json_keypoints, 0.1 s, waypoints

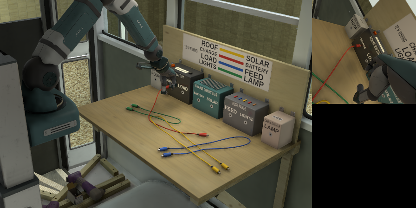R 652 52 88, 1 -20 -98, 94 34 -6, 30, tips 16 16 107, 16 79 107, 6 43 74. Base. Camera -401 -1137 806, 57 69 -44, 78 -63 1
{"arm": {"points": [651.5, 76.0, 205.7, 628.6, 43.7, 89.7, 675.6, 60.8, 86.5], "thumb": [15.8, 15.8, 107.3], "index": [15.9, 78.6, 107.2], "middle": [6.4, 43.2, 74.2]}, "base": [0.0, 0.0, 0.000]}

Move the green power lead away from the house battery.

{"arm": {"points": [632.8, 23.6, 206.3, 611.8, 23.3, 85.5, 662.3, 24.0, 87.2], "thumb": [16.5, 15.5, 107.4], "index": [15.6, 78.8, 107.7], "middle": [6.4, 43.2, 74.0]}, "base": [-0.1, 0.0, 0.000]}
